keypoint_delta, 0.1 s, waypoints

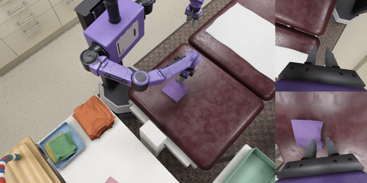R 246 1197 600, -13 98 -14, 50 19 85, 34. L 313 1082 959, 1 100 0, -80 1 60, 30. Base. Camera 2024, -3 92 40, 100 4 0

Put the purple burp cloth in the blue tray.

R488498496511501494497500511 L500500499499501500498501500 B500500500
